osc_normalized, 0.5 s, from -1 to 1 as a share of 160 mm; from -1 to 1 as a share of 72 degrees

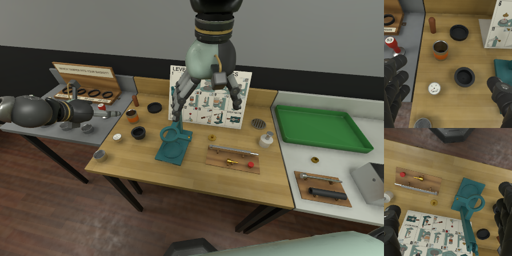R 405 -78 410, 0 0 -100, 0 100 0, 126, tips 0 -75 145, 23 74 147, 0 74 147, -23 74 147. L 623 284 244, 72 -25 -65, -34 -94 -2, 107, tips 0 63 145, 23 -61 147, 0 -61 147, -23 -61 147. Base. Camera 134 -9 642, 66 -9 -74, -13 -99 0

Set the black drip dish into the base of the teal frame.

[-0.003, 0.002, 0.001, 0.000, 0.000, 0.000, -1.00, 0.000, 0.000, 0.000, 0.000, 0.000, 0.000, 0.000, 0.000, 0.000, 0.000, 0.000, 0.000, 0.311, -0.179, -0.020, 0.012, -0.068, -0.005, -0.71, 0.000, 0.000, 0.000, 0.000, 0.000, 0.000, 0.000, 0.000, 0.000, 0.000, 0.000, 0.000, 0.000, 0.000, 0.000]
